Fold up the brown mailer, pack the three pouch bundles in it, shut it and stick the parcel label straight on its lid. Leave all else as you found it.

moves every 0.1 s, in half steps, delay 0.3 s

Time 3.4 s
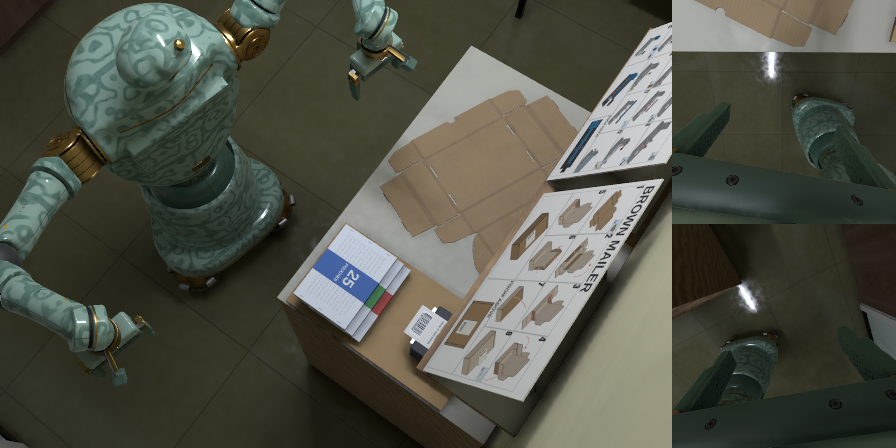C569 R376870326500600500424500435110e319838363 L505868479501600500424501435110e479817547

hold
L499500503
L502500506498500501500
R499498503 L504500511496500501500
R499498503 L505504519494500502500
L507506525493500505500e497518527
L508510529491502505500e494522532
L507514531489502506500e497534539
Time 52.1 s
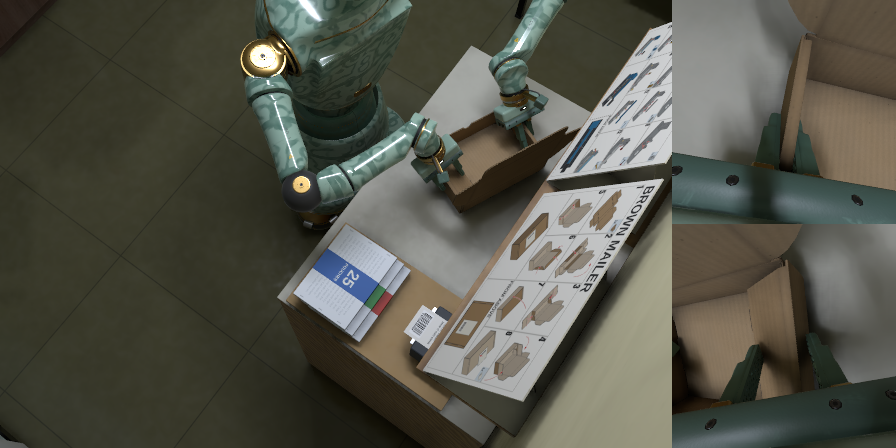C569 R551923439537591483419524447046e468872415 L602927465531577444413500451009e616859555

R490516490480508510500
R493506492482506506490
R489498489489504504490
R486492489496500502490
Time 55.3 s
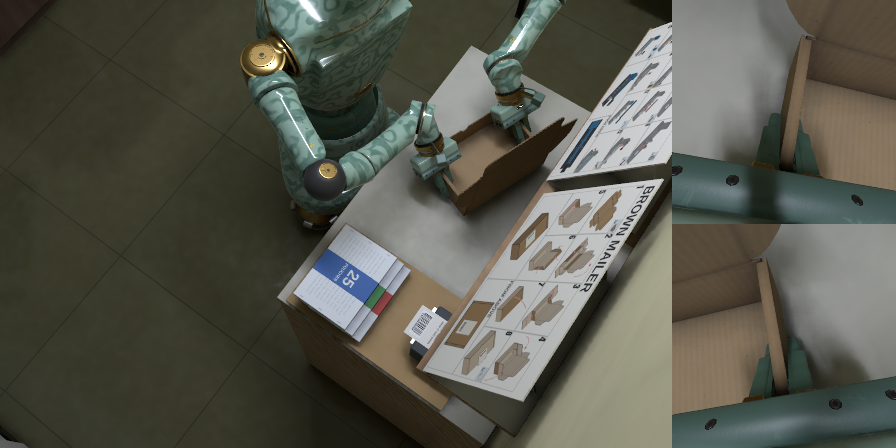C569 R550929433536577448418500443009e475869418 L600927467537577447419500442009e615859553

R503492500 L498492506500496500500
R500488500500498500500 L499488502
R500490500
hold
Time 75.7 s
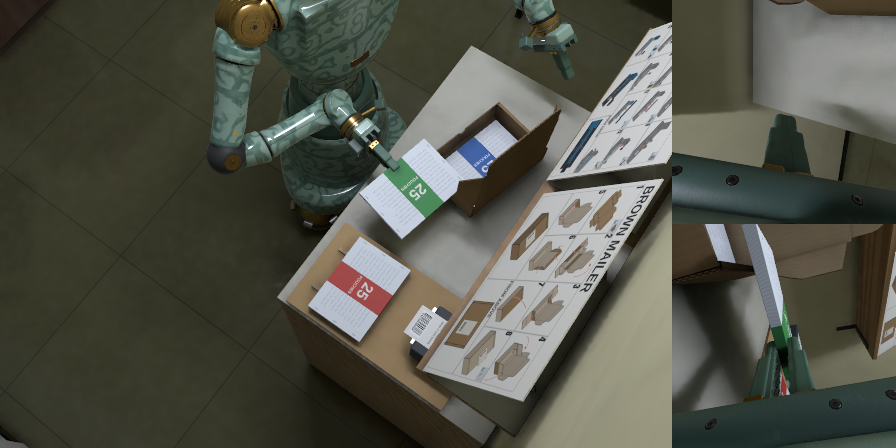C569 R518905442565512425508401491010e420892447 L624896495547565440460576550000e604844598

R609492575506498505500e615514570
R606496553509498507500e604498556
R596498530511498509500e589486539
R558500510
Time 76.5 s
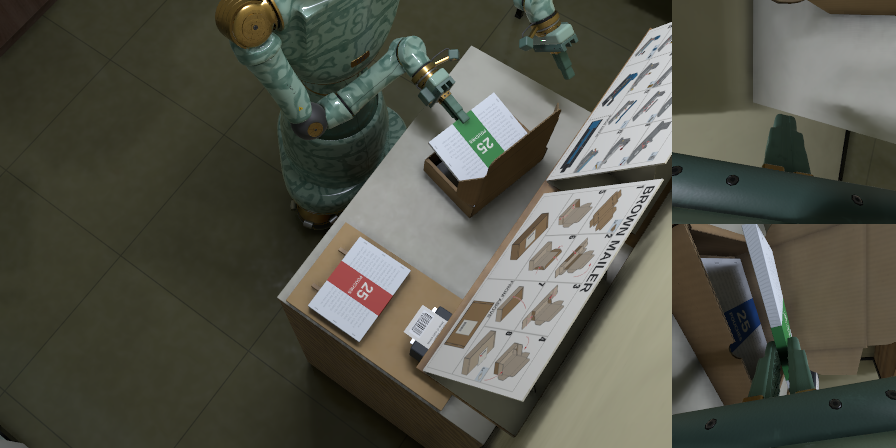C569 R559904469561525425516403480010e465902473 L624896495547565440459576550000e604844598

R509510492503500502500
R516520482508500506500
R520528478513498510500
R521530476516498512500
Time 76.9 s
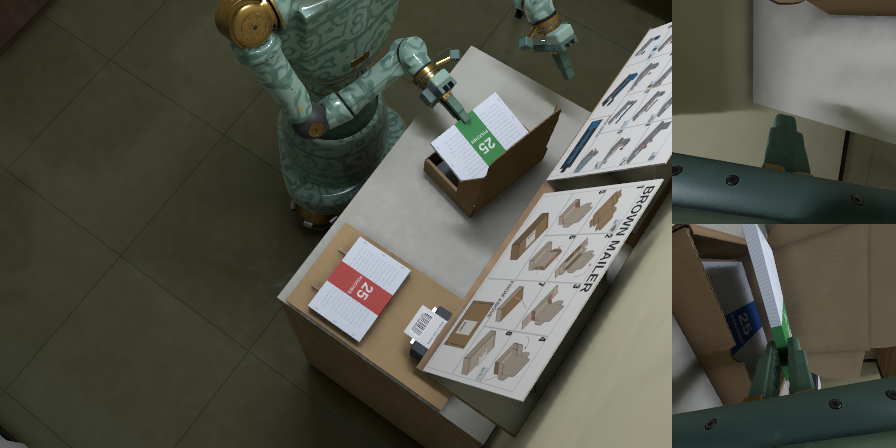C569 R559904469561526425516403480010e465902473 L624896495547565440460576550000e604844598

R515528481513500510500
R510524487509500507512
R506512492511500509500
R502500497517500514520
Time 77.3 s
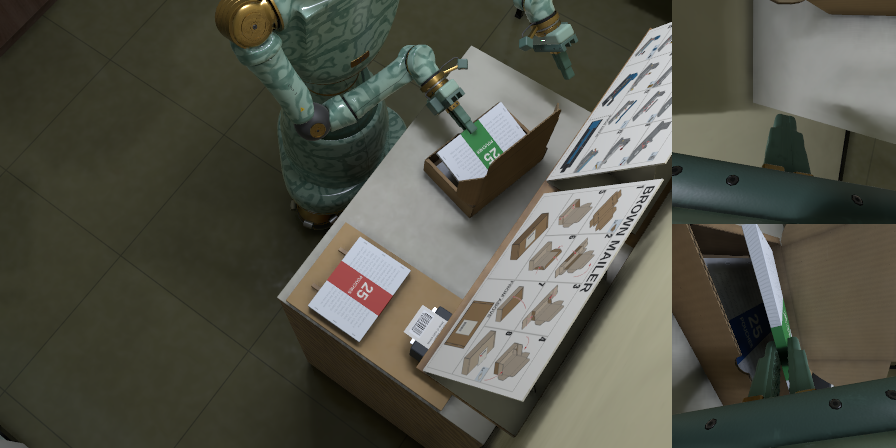C569 R564910464559537429523407471010e467900472 L624896495547565440460576550000e604844598

R498494503524500518500
R491492511527500521500e516498518
R485482516519500515500
R477472526508500506500 L494492498498500499500
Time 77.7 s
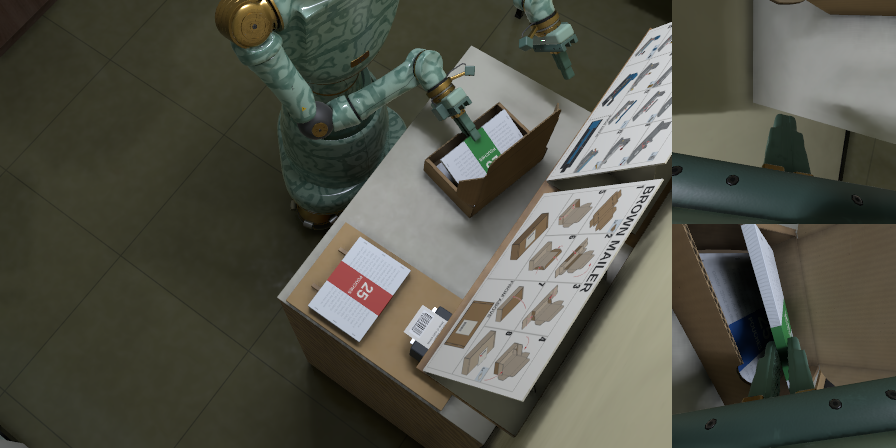C569 R565913462556549433531413462010e469899472 L624896495547565440460576550000e604844598

R465454541492500494500 L476458482494500495500
R451442546480500484500 L457422464491500493500
R433466501482496481500 L446408455489500491500e514488463
R418502446489488481500 L445406454487500490500e514490453
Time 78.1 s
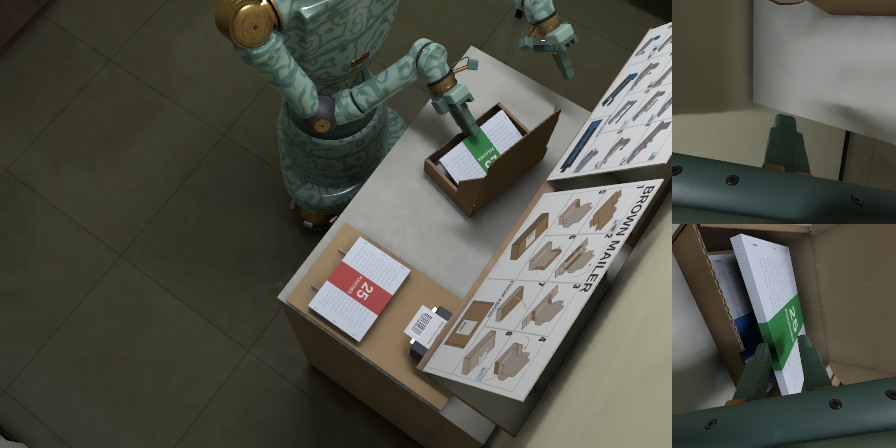C569 R561908467550563440539422451030e470901479 L623894495548564440460577550000e604844597

R410518420492484484500 L444408448489500489500
R409518419492486484500e359468385 L445414444489500491500
R408516423493490487500e362452400 L450430431492500494500
R405514423495492491500e364440421 L455448414
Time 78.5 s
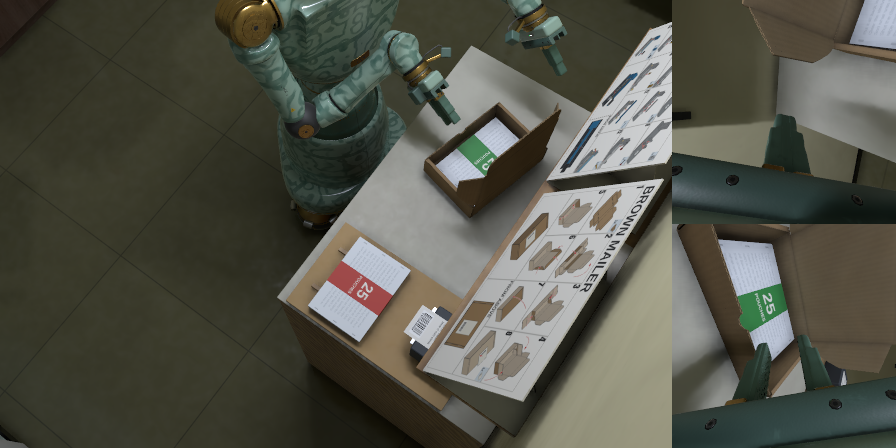C569 R549903466560550437531413461030e457904471 L613877486551556435465583543000e606842591

R404512422493494492500e366428438 L457456403497500498500
R405510420493494492500e372418453 L455458401497500498500
R408510420495494493500e380410465 L456458404497500498500
R414510415494494495500e398408478 L458460411
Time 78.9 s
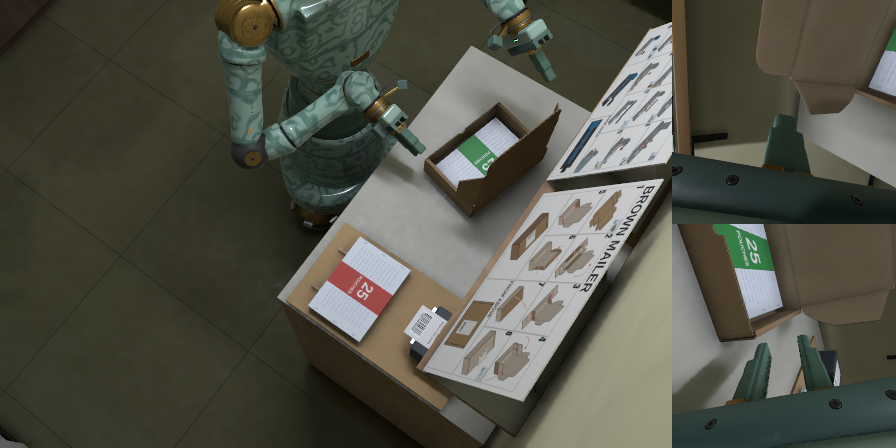C569 R526907446570539441525408469030e419890446 L601860468554550432469587539000e608841563

R428512403494496498500e420412486 L475476445498500499500
R440512395496496502500 L491492483
R447510393495494503500
R445510391495494503500
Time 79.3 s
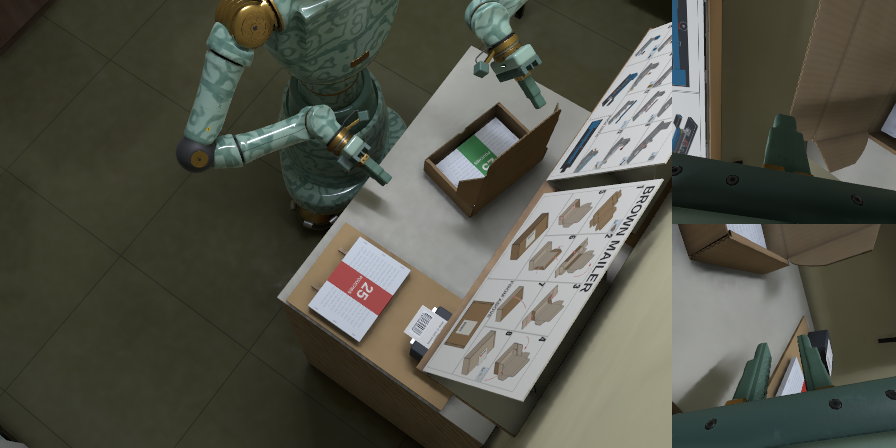C569 R508909431574533442522406474030e400875441 L592853450555548431470588537000e604839545

R442512389495496503500
R444512390496496502500
R447512395498498503500
R450512405502500504500
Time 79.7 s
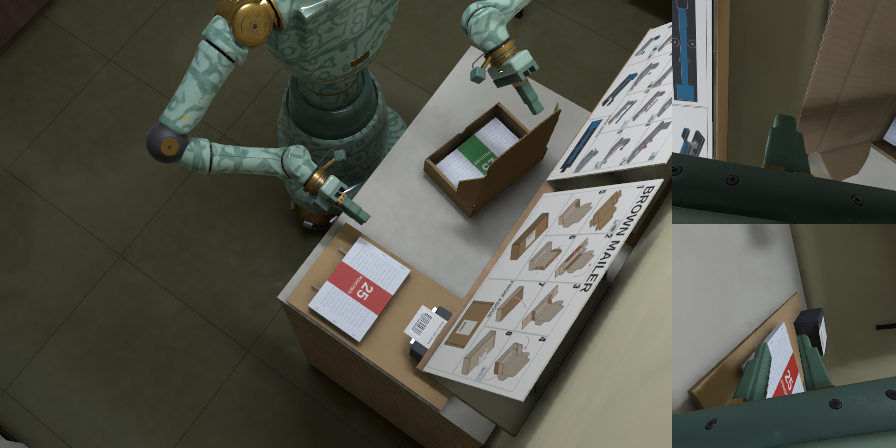C569 R495911407576532444524405479030e389861440 L591852447555548431470588537000e603838542

R469508443
hold
R500500500499500502500
hold
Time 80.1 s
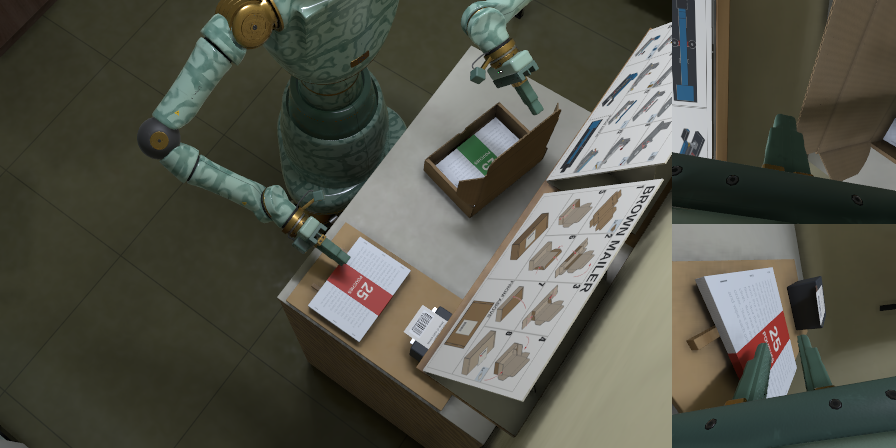C569 R483914382576534445527406480030e387858441 L591852447555548431470588537000e603839542

hold
R499498502
hold
R511504493 L504510482
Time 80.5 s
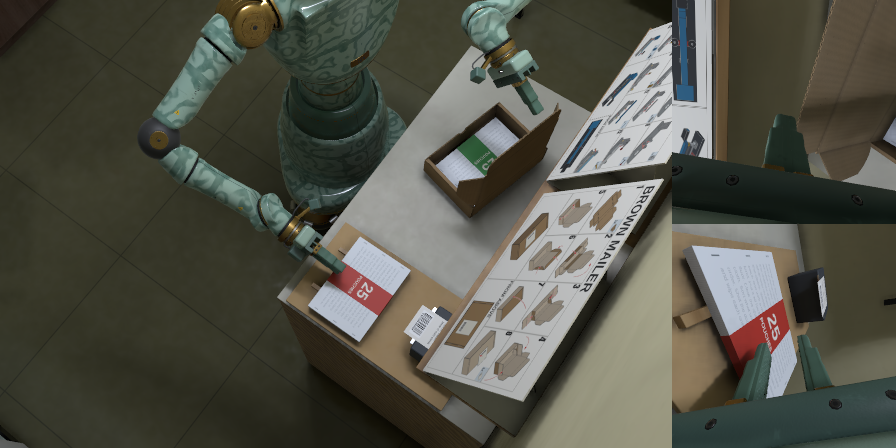C569 R482915381576534445528406480030e387858441 L591852447555548431470588537000e603839542

R530516478e532524485 L509530446503500502500
R534526473500502500500 L510540439508500506500
R520526485 L505540468509500507500
R498516503 L487528510503500502500
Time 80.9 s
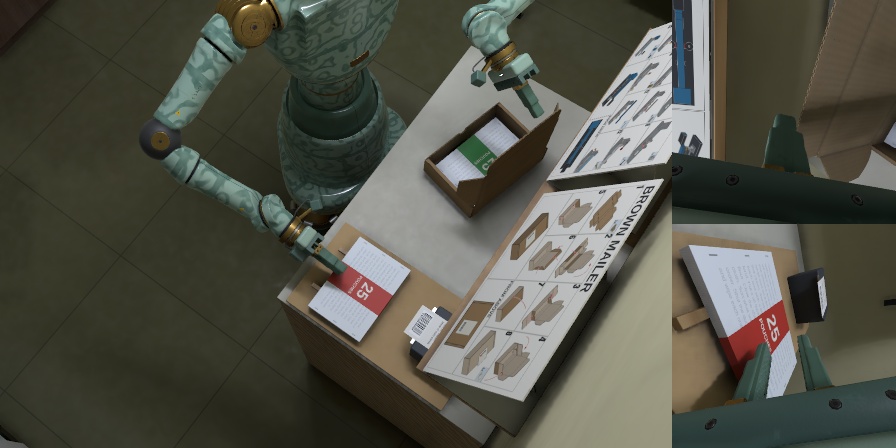C569 R484916380576534445528406480030e388858441 L592853444555548431470588537000e603839541

R479508517 L466510544492500494500
R465506526 L454514558484500488500
R452508536 L453526560480500484500
R444508542 L459538549480500484500e502540520
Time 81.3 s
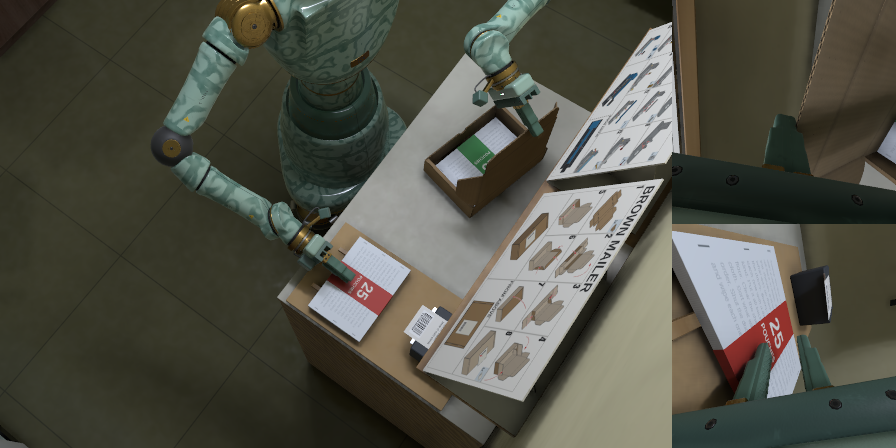C569 R486919378576533444527406481029e392863440 L590860442554550432469587539000e601843537

R439508546 L471550533486500489500e497540513
R449502536501500498500 L491556511501500498500
R470492519500500497500 L510554487520500513500
R468488521496500492500 L518540476528500522500
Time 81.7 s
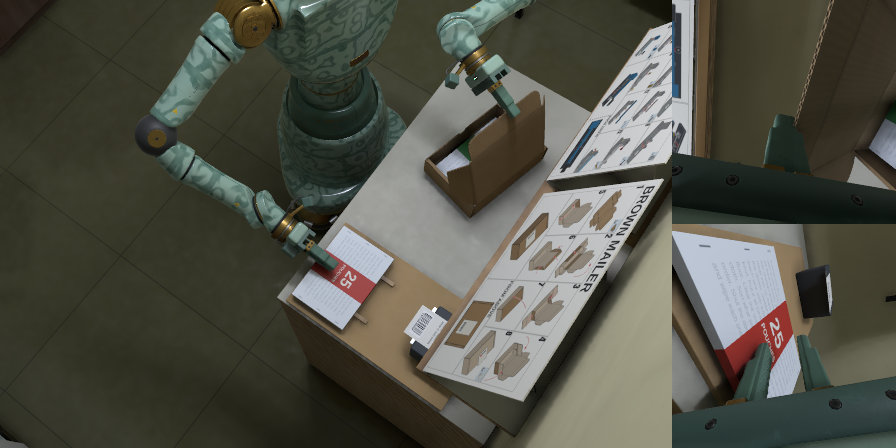C569 R476919386576533444527406481029e385859443 L581863453559532426479595525000e602849541

R440490542490500487500 L514534483530500523500
R428512553486500482500 L511530486530500523500
R441544543486500482500 L512528484532500525500
R465550529491500485500 L511524486524500521500
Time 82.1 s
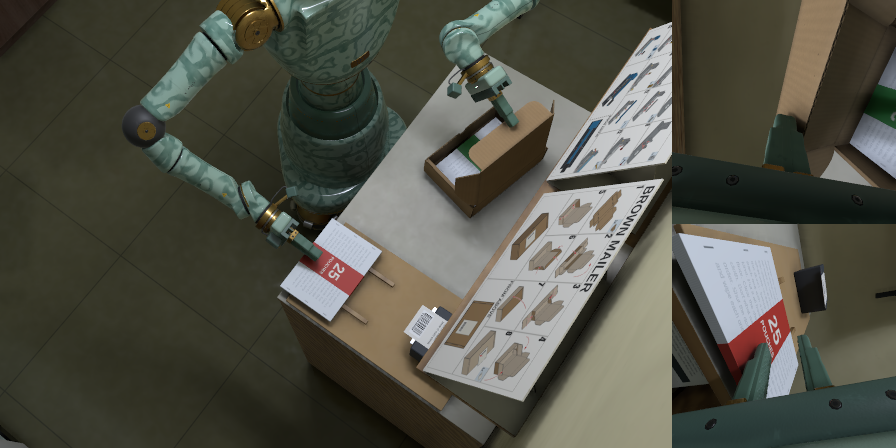C569 R465917394578526443521403485030e378850446 L583873450554550433468587539000e601850540

R485528513
R496506505497500498500 L500506500503500502500
L499504502
hold
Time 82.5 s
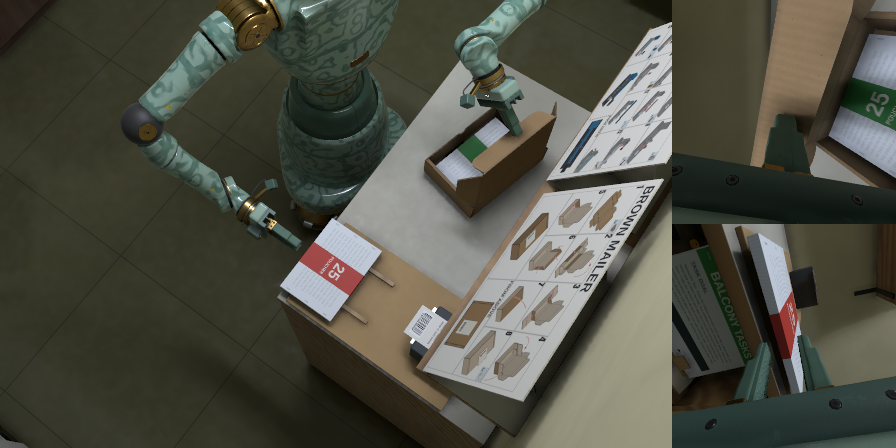C569 R456925400580514442511401491030e378856449 L585877448547567442458575552000e601847538

hold
R513500493 L483500522
R526500483 L464494546e509492515
R537498476 L461488550e507484511
R538498474500500500493 L472484549502502501517
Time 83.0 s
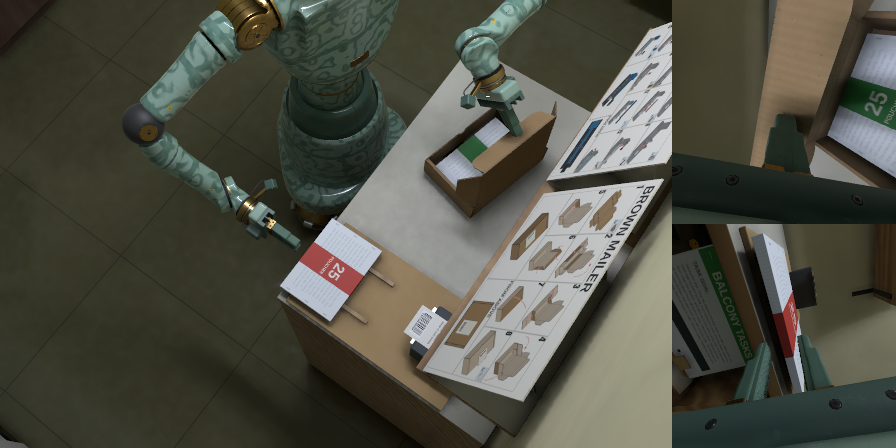C569 R456925400580513441511401492030e378857449 L584877448547567442458574552000e601847539

R526500483 L516494561503508500500
R509500495498500499493 L561510575507516498520
R502500501497500495500 L583514585507520498500
R500500503497500495494 L588514579507522498528
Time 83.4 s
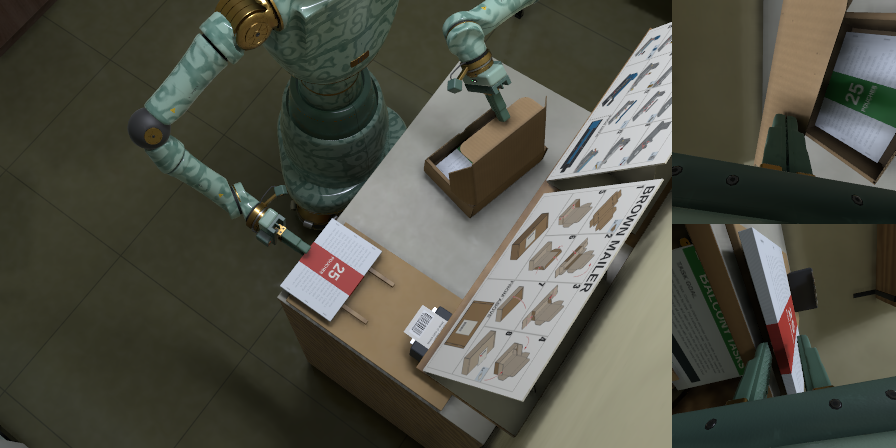C569 R464925395580513441510401493023e381861448 L578874459546567441459574553017e604845546

R499502502497500495500 L593510547507524495500
R498502499497500495496 L597506512506524492536
L605502486506526492500
R498496499498500499496 L604502464505526494508
